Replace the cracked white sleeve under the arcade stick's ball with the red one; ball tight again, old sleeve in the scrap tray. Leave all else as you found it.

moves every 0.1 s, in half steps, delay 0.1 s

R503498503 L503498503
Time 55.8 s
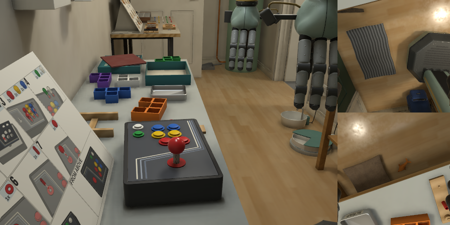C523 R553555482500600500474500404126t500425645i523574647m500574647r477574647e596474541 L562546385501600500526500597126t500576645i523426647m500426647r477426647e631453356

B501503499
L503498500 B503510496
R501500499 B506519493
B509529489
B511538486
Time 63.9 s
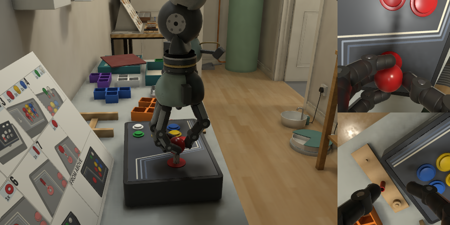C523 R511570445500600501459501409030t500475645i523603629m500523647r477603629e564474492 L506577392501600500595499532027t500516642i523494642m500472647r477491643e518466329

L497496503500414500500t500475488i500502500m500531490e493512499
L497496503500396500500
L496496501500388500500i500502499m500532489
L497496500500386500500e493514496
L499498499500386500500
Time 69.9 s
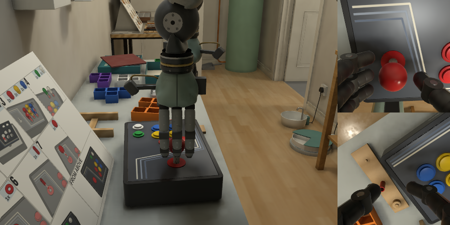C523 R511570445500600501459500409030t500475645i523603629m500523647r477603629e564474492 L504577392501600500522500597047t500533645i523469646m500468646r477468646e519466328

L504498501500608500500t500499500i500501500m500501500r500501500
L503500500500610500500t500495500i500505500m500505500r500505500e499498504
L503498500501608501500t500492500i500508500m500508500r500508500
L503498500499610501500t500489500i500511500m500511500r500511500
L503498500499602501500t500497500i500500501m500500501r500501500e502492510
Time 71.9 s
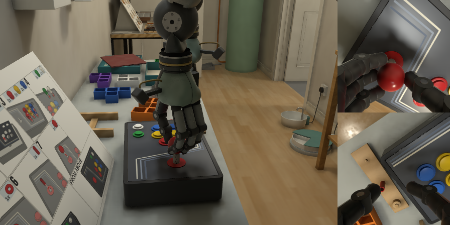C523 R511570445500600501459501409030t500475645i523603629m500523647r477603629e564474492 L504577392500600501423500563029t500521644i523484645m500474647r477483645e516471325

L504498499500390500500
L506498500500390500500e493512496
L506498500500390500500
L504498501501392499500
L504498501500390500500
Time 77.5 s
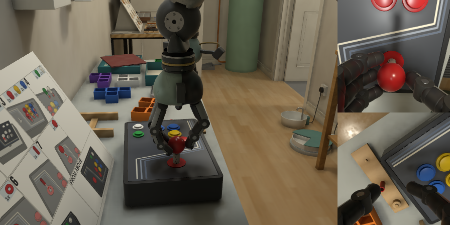C523 R511570445500600501459501409030t500475645i523603629m500523647r477603629e564474492 L505577392501600500598499520032t500522645i523479646m500473647r477481646e520464330

L503498503500394500500t500490497i500504499m500511498r500505499e490514496
L501496501500392500500t500491497m500511497r500504499
L501496501500392500500i500503499m500512497r500503499
L501498501500390500500m500513497e493514496
L501498501500390500500
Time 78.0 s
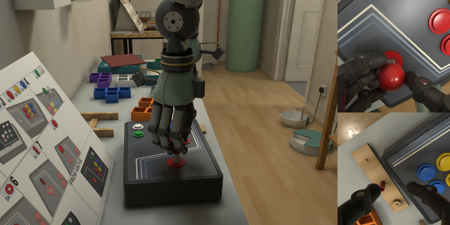C523 R510570445500600501459501409030t500475645i523603629m500523647r477603629e564474492 L505577392501600500544499590030t500520644i523483645m500473647r477485645e518466328

L500496500500390500500i500501500
L501496499500392500500e493512496
L503496500500392500500
L503498500500390500500
L503498500500390500500e494514497
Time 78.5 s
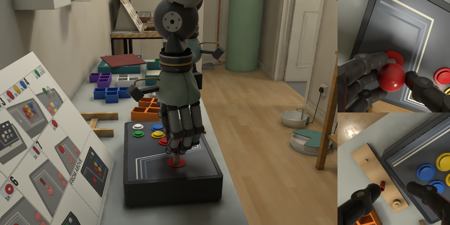C523 R510570445500600501459501409030t500475645i523603629m500523647r477603629e564474492 L504577392500600501437500578029t500521644i523484645m500474647r477486645e517470326

L503496500500390500500
L504496499500390500500
L504498499500390500500
L504496499500392500500e493514496
L504496499500388500500
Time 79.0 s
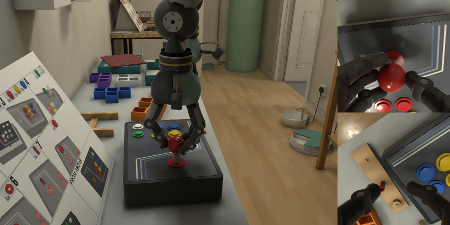C523 R511570445500600501459501409030t500475645i523603629m500523647r477603629e564474492 L504576391500600500401500486029t500522644i523484645m500475647r477486645e516473325

L506498500503390500500
L506496500501392501500
L506496500500390500500e494510500
L504498501500390500500
L504498501501390499500
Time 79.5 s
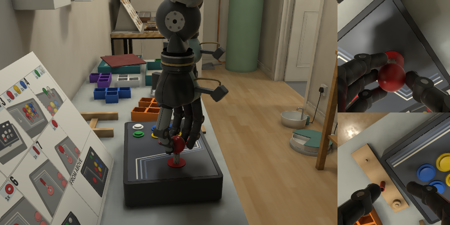C523 R511570445500600501459501409030t500475645i523603629m500523647r477603629e564474492 L504576391499600500461499408029t500522644i523484645m500475647r477486645e515475324

L507496501501390499500
L506498503500390500500e493510499
L506498503500392500500
L506496503500390500500
L506498503500390500500e494508500
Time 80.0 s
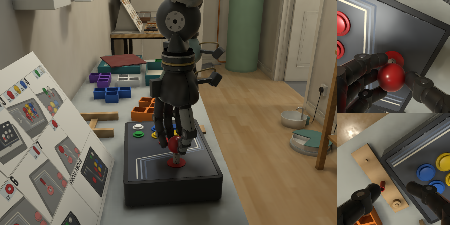C523 R511570445500600501459501409030t500475645i523603629m500523647r477603629e564474492 L505576391500600499560499420029t500522644i523484645m500475648r477486645e515476324

L504498504501400501500
L504496501501436501500
hold
hold
L503498503500500500500
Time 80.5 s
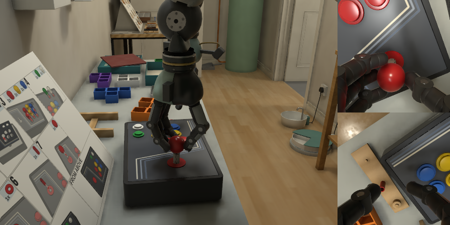C523 R511570445500600501459501409030t500475645i523603629m500523647r477603629e564474492 L505576391500600500590500457029t500521644i523484645m500474648r477486645e514477323

hold
Lt500493498m500509497
L501498501500502500500t500498499m500503499
L501498501500504500500t500501500m500499500
L500498503500506500500i500499500r500499500
L500498503500512500500t500501500i500498500m500499500r500498500
L501498501499548501500t500501500m500499500
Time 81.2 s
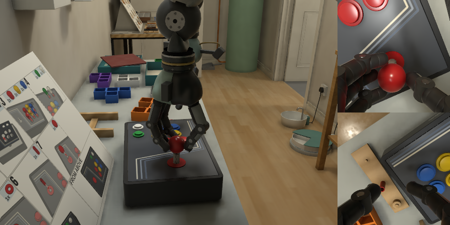C523 R511570445500600501459501409030t500475645i523603629m500523647r477603629e564474492 L505576391501600500588499452033t500523645i523484645m500473648r477485645e514477324

L500498500499588501500t500503500i500496500m500497500r500496500e499498504
L501498499500604500500t500507500i500491501m500494500r500490501
L501500499500608500500t500511500i500488501m500493499r500486501
L501498499499608501500i500489501m500496499r500488501e501496504
L501498501499610501500t500505500m500499499r500492501
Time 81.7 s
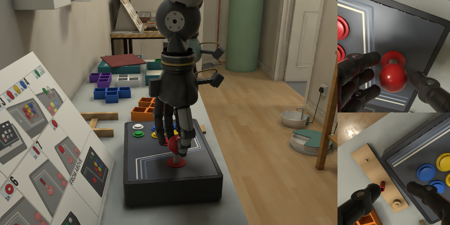C523 R511570445500600501459501409030t500475645i523603629m500523647r477603629e564474492 L504576391499600500514500401048t500532645i523473646m500467647r477473646e515476324

L503498503500610500500t500501500m500501500
L501498501500610500500
L503498500500610500500m500501500r500499500e500496503
L503498500499608501500m500501500
L501498501499610501500
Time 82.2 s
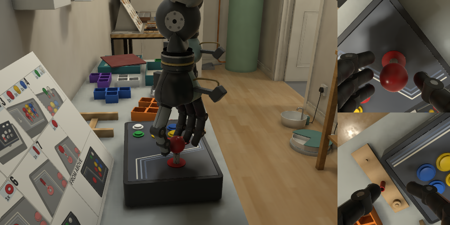C523 R511570445500600501459501409030t500475645i523603629m500523647r477603629e564474492 L504576391499600500422500437048t500534645i523469646m500468647r477469646e516473324

L503498503500608500500e500496506
L503498503500608500500
L503498500499608501500
L501498501499610501500e501494504
L503498503500608500500
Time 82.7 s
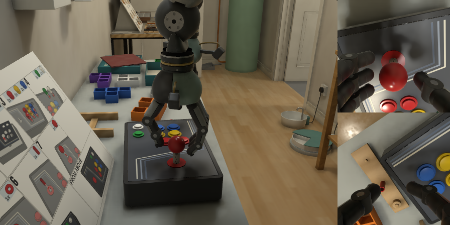C523 R511570445500600501459501409030t500475645i523603629m500523647r477603629e564474492 L504576392500600500406500534048t500534645i523469646m500468647r477469646e517471325

L504498501500608500500
L504498501500608500500
L504498501499608501500e500494508
L503498500499608501500
L503498500500610500500
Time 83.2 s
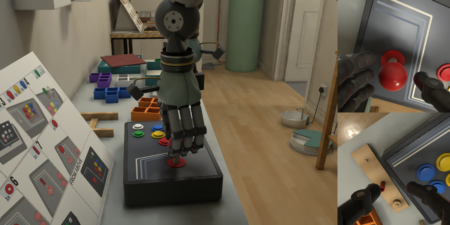C523 R511570445500600501459501409030t500475645i523603629m500523647r477603629e564474492 L504576392500600500481500598048t500534645i523469646m500468647r477469646e518469327

L504498501500608500500
L504498501500610500500e500492508
L504498501500610500500t500499500i500501500m500502500r500501500
L503498500500608500500t500495500i500505500m500506500r500505500
L503498500499608501500t500492500i500508500m500509500r500508500e503492508
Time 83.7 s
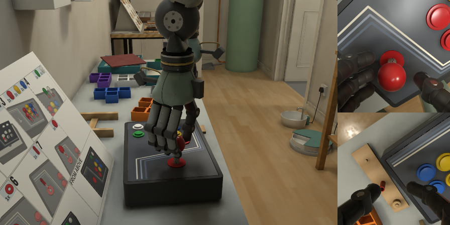C523 R511570445500600501459501409030t500475645i523603629m500523647r477603629e564474492 L505576392501600500574499567045t500533645i523470646m500470647r477470646e519466329

L503498500500608500500t500489500i500511500m500511500r500511500
L503498500500602500500t500489500i500504500m500506500r500506500
L504498501500562500500t500495500i500504500m500500499r500504500
L507498501500512500500t500499500i500499500m500503499r500499500
L506496503500456500500t500497499i500502500m500506499r500501500
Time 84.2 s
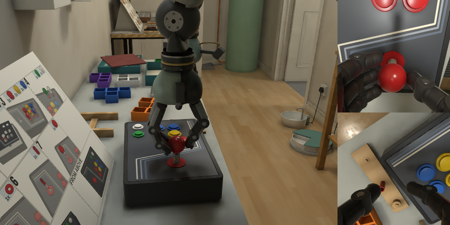C523 R511570445500600501459501409030t500475645i523603629m500523647r477603629e564474492 L505576392501600499600499508032t500524645i523479646m500474647r477479646e520464330

L503496503500412500500t500493497i500504499m500509498r500503499
L504498501500392500500t500490497i500505499m500510498r500505499e490516493
L504498501500388500500t500492497m500510497
L503498500500388500500t500492497i500503499m500512497r500504499
L503498500500390500500i500503500m500513497
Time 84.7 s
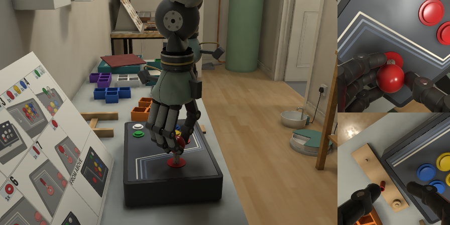C523 R510570445500600501459501409030t500475645i523603629m500523647r477603629e564474492 L504576392501600500561499579030t500520644i523483645m500473648r477483646e519466329

L503496500500390500500e491514495
L503496500500388500500m500514497
L504498499500390500500t500493498
L504498499500388500500e494514494
L506496500500388500500
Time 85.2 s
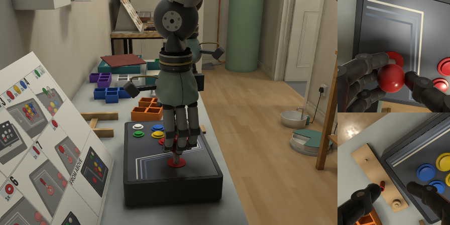C523 R510570445500600501459501409030t500475645i523603629m500523647r477603629e564474492 L504576392500600500454500589029t500521644i523485645m500474648r477485645e517469326

L504498501501390499500
L504498501501390499500e493514496
L503498500500390500500t500491497r500501500
L503498500500388500500
L504498499500390500500e494512497
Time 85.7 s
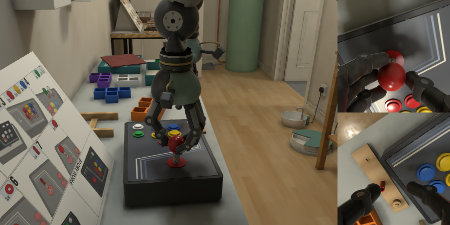C523 R511570445500600501459501409030t500475645i523603629m500523647r477603629e564474492 L504576392500600501400500507029t500521644i523485645m500475648r477485645e517472325

L504498499500388500500
L504498499500390500500
L504498499500390500500e494510497
L506498500501390499500
L506498500501392499500
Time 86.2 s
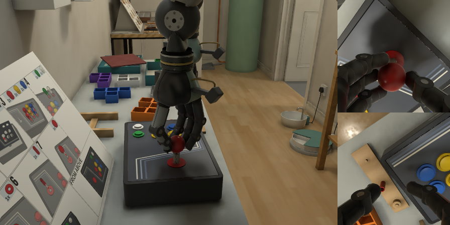C523 R511570445500600501459501409030t500475645i523603629m500523647r477603629e564474492 L504576391500600500444500417029t500522644i523485645m500475648r477485645e516474324

L506498500500392500500e494510500
L507498501500392500500
L507498501500390500500
L507498501500390500500
L506498503500388500500e493510499
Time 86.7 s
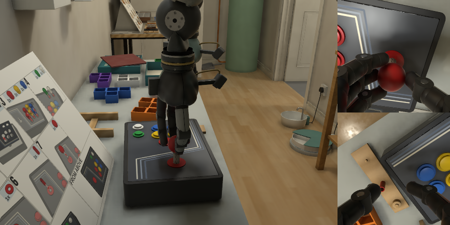C523 R511570445500600501459501409030t500475645i523603629m500523647r477603629e564474492 L505576391500600499542499409029t500521644i523485645m500475648r477485645e515476324

L506498503501390501500
L506498503501396501500
L506498503500436500500
L503498503500478500500
L503498503500496500500
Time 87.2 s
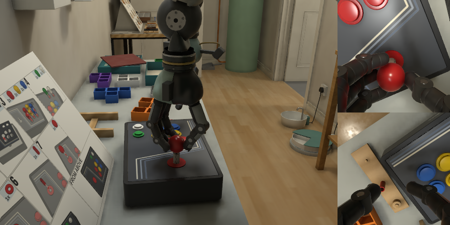C523 R511570445500600501459501409030t500475645i523603629m500523647r477603629e564474492 L505576391500600499590499457029t500521644i523485645m500474648r477485645e514477324

hold
hold
L501498501500502500500t500494498m500510497
L501498501500506500500t500498499m500503499
L500498503500506500500t500501500m500499500
L500498503501512501500i500499500r500499500
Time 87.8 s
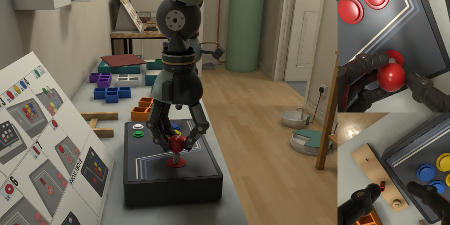C523 R511570445500600501459501409030t500475645i523603629m500523647r477603629e564474492 L505576391500600499589499455030t500522644i523485645m500474648r477485645e514477324

L500498503501548501500i500498500m500499500r500498500e497504500
L501498501500588500500t500501500m500499500
L500500500499606501500t500502500i500496500m500497500r500496500
L500500500499612501500t500506500i500490501m500495500r500490501e501496504
L501498499499608501500t500511500i500486501m500493499r500487501
